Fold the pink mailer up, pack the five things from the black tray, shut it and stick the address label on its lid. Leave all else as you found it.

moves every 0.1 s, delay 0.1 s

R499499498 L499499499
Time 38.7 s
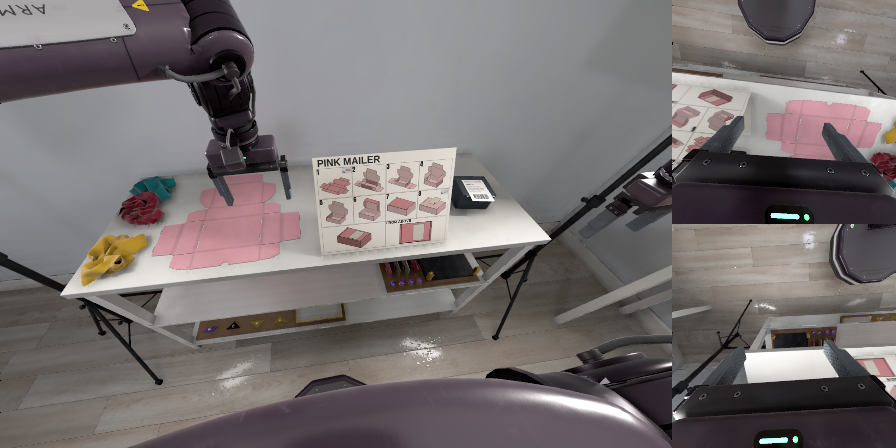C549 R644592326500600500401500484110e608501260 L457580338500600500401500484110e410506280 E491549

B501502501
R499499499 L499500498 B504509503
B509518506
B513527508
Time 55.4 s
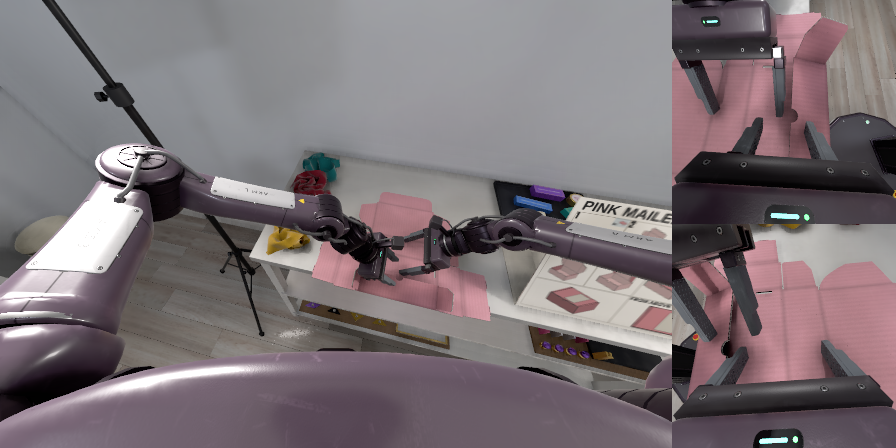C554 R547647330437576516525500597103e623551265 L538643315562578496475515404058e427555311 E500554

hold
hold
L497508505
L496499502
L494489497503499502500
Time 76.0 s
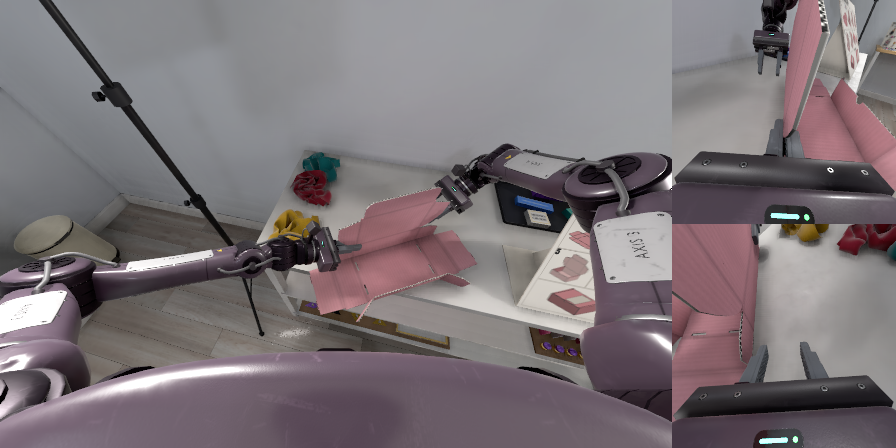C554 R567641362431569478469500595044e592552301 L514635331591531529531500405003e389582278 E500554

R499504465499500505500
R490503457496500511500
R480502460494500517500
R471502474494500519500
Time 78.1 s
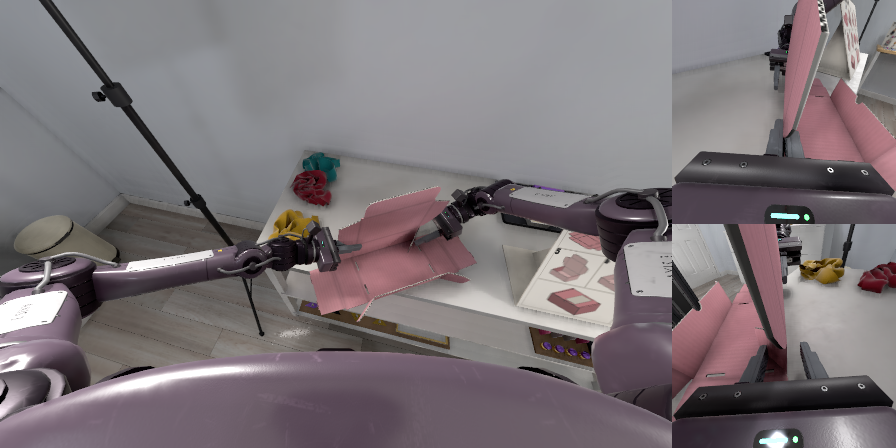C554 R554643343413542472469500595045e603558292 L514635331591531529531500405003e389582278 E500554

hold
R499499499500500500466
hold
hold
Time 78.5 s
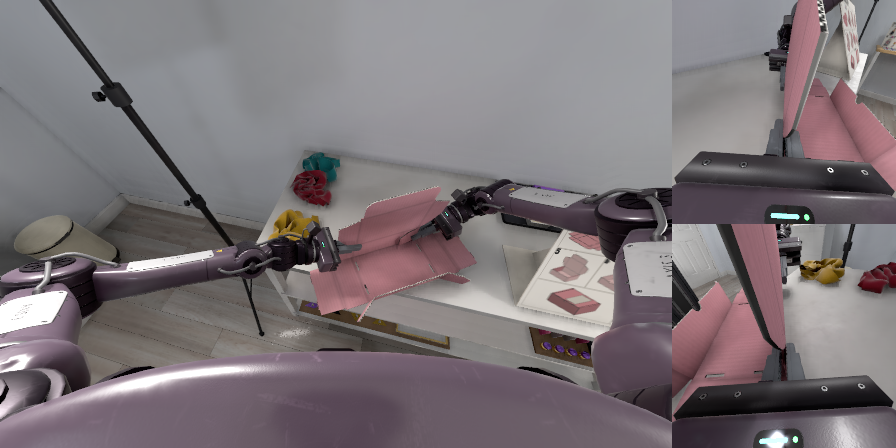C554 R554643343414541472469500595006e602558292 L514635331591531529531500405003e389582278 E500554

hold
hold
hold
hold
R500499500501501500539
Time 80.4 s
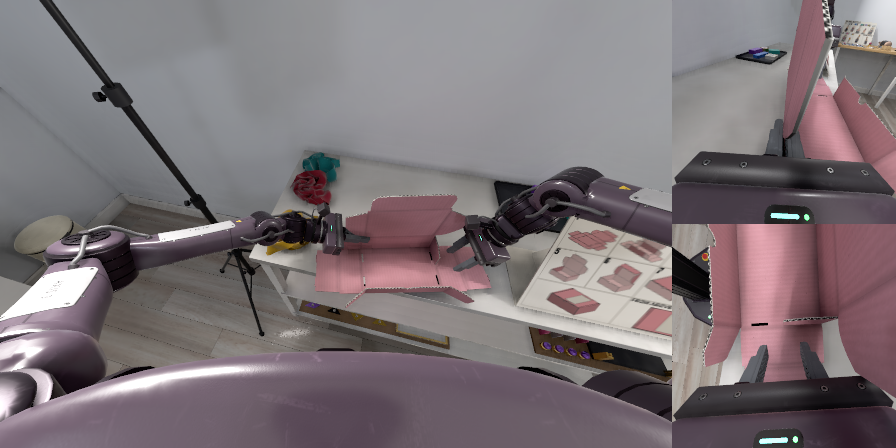C554 R579638318468595500499499600045e627542253 L522635337595530501501500400003e401580291 E500554

R504494447501515514500e496533417 L515500511501516500500
R501496446502516516500e485516417 L514500510501516500500
R494498443503516516500e474503417 L513501510500515500500
R485501442504515516500 L512501510500515500500
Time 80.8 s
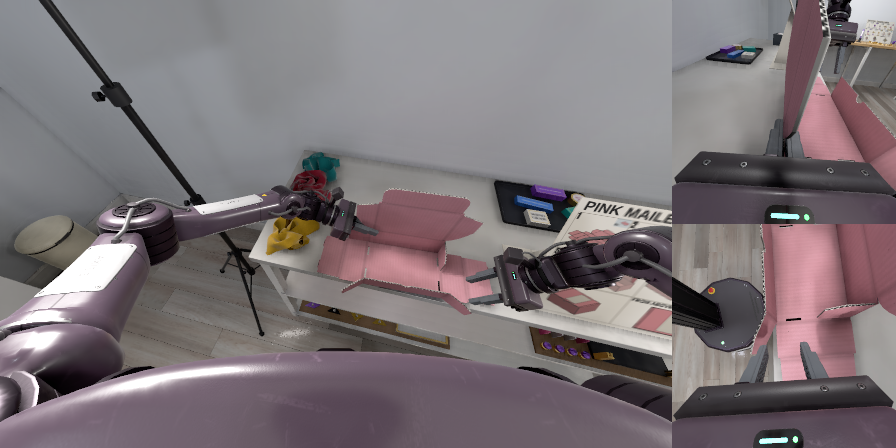C554 R580635295452587512522499597045e625556216 L528635343592531478477500403003e418575302 E500554

R478508445505514515500e460485433 L511501508501514500500
R473511455505512513500e470470457 L510500506501511500500
R468512470504508510500e489467484 L507500504501507499500
R468510489503505507500e505477507 L504500503501505499500
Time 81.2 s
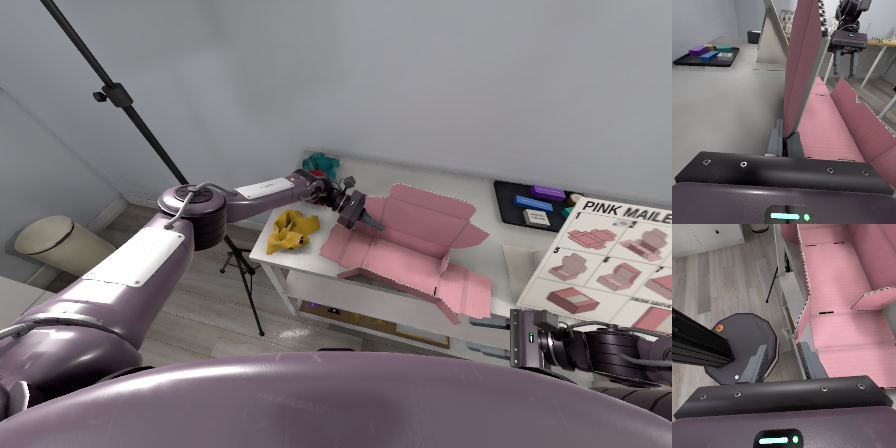C554 R572638273438573529542500591045e609549187 L533635347586531459457499410003e439572308 E500554

R480506513e520491525
R495503531e528499539
R507502539e529499544 L500500499
R508501541e523504542
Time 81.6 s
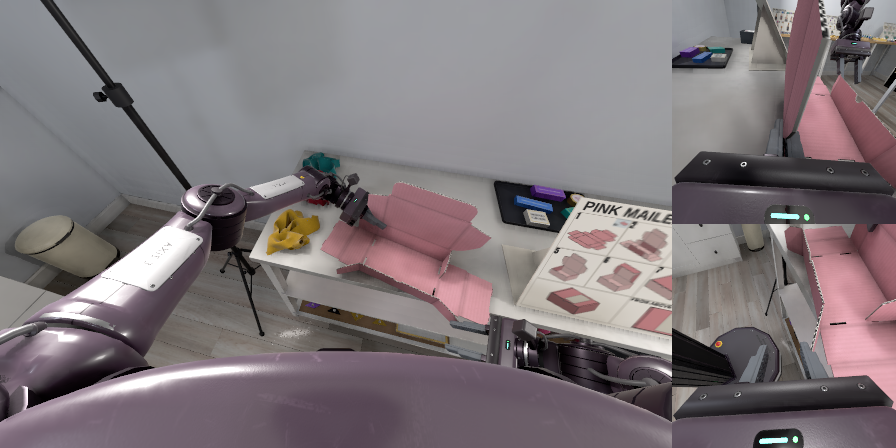C554 R564641276435569534546500589044e616543196 L535635348584531456454500411003e446572308 E500554

R497501540
R484501538
R475501526e512505538
R474500514
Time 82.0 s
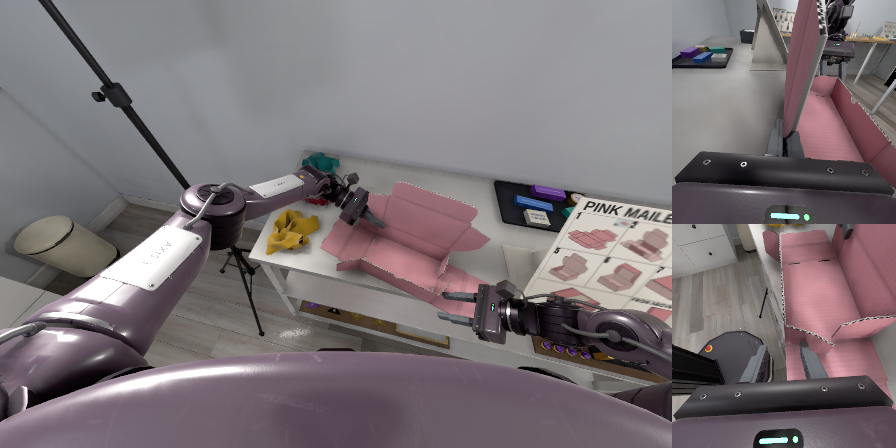C554 R562642293435569533546501589044e624546213 L534635348584531456454500411003e445572307 E500554

R483499504501500500500
R495499500
hold
hold
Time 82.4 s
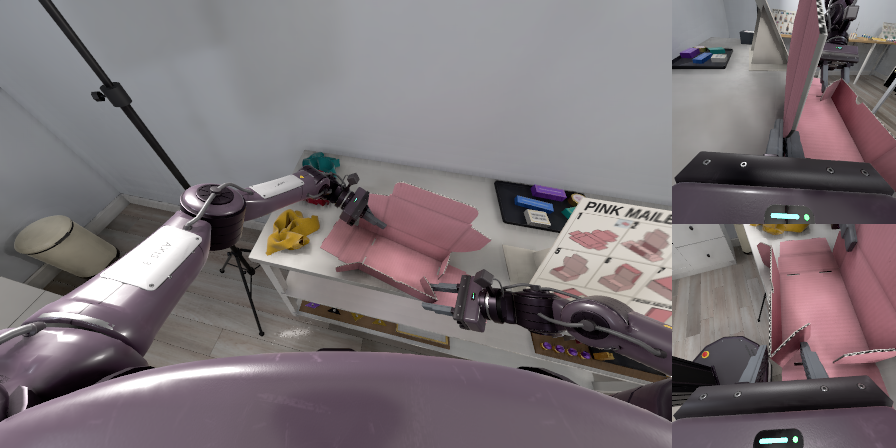C554 R556642297435568534546500589045e627546220 L535635347584531456453500412003e445572307 E500554

hold
R499499499500500500460
R499499499500500500460
R499500499500500500460
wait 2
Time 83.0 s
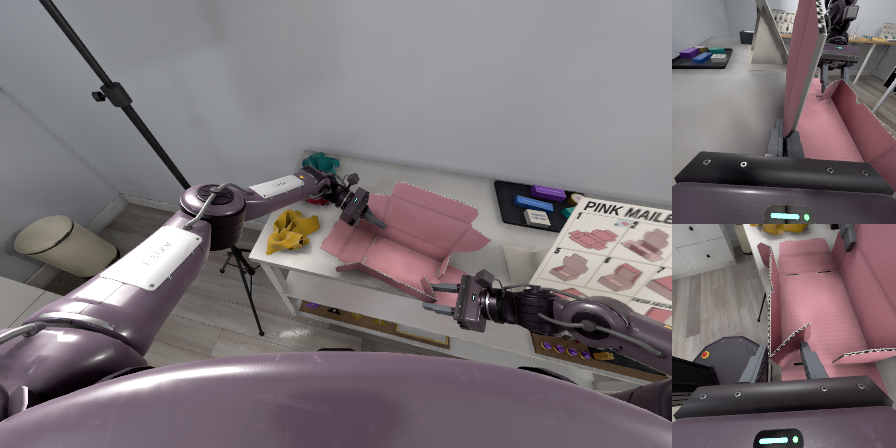C554 R556642297435568534547500588045e626546220 L535635347584531456453500412003e445572307 E500554

R499499499500500500490
R499499499500500500491
R499499499500500500490
R499499499500500500490
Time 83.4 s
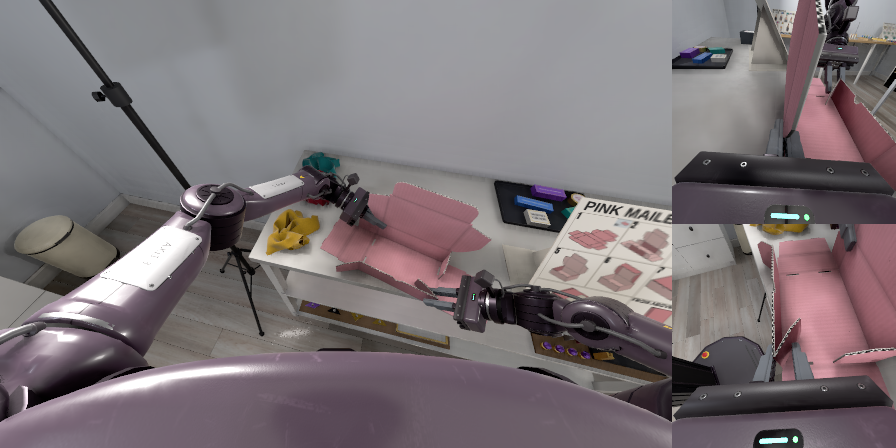C554 R556642297435568534547500588021e626546220 L535635347584531456453500412003e445572307 E500554

R499499500500500500490
R499499500500500500480
hold
hold
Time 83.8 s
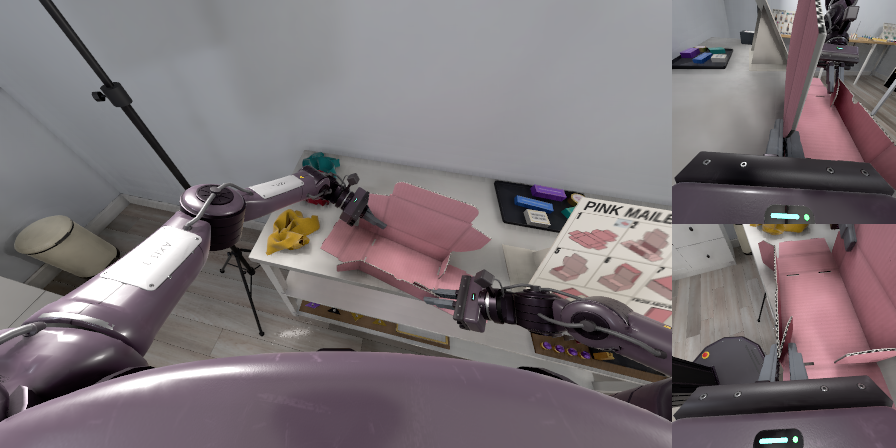C554 R556642297435568534547500588012e626546220 L535635347584531456453500411003e445572307 E500554

hold
hold
hold
hold
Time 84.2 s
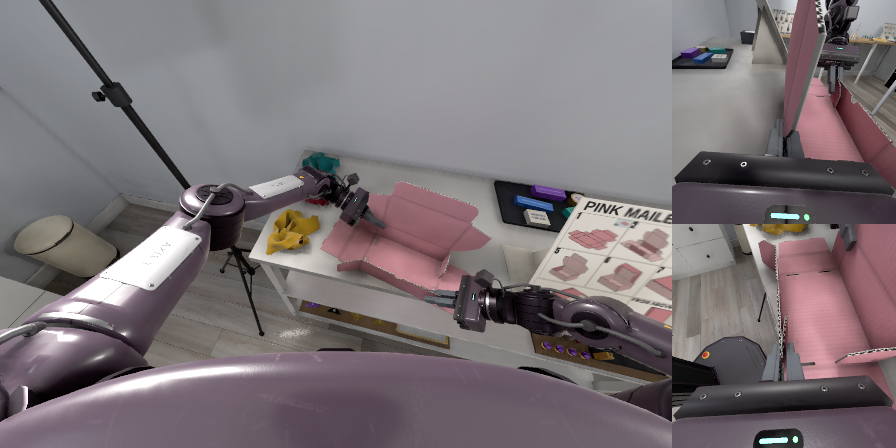C554 R556642297436568534547500588006e626546220 L535635348584531456454500411003e445572307 E500554

hold
R499499499500499500534
R500499499
R500500499
R502500498
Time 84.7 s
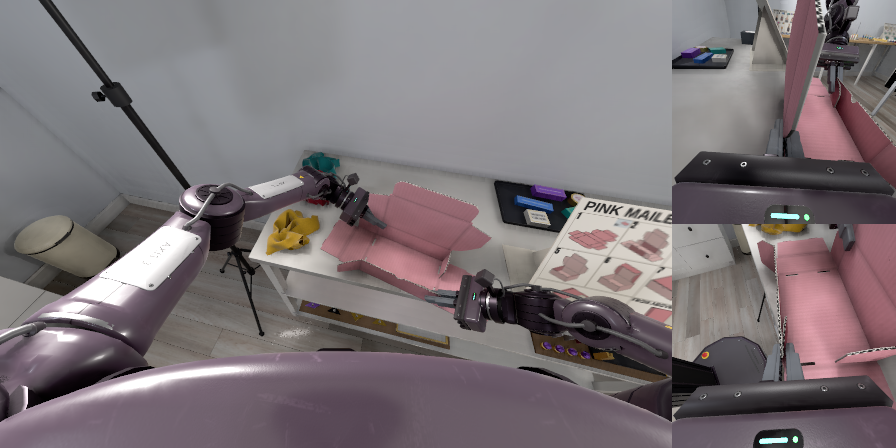C554 R556642297436568534547500588006e626546220 L535635348584531456454500411003e445572307 E500554

R513500495
R526498492500501499500
R534492490498508498500
R539484490496517496500e484488456
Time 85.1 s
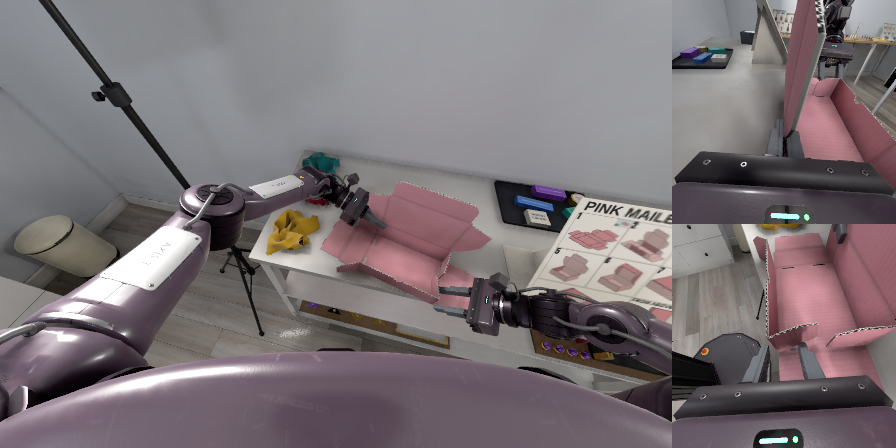C554 R566641295438570537551501586040e624543212 L535635347584531456453500411003e445572307 E500554

R541477490494526493500e475487448
R542473490492532492500e470485450
R541477492490535494500e473489461
R538484495490535497500e481494475
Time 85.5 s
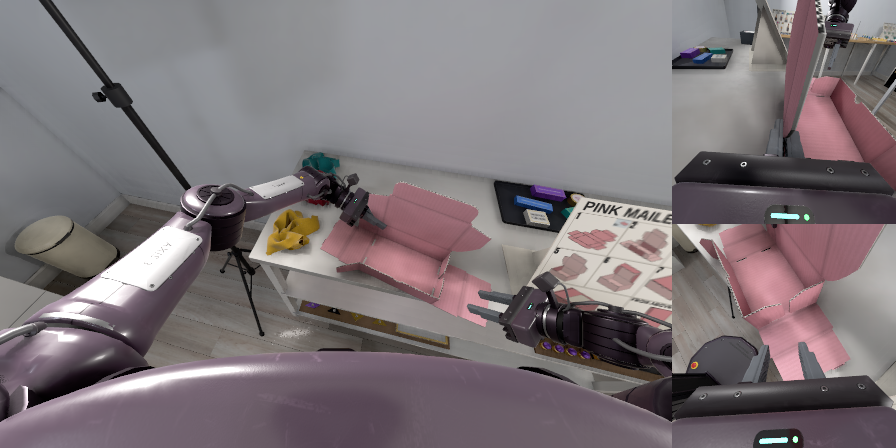C554 R583632291462579549580502560040e615538195 L535635348584531456453500411003e445572308 E500554

R532492498490535503500e490501487 L498496500499500497500
R526499499491535508500 L496492501497500495500
R524502500491535510500 L495489502497500493500
R523504500491535510500e507507507 L495488500497500493500
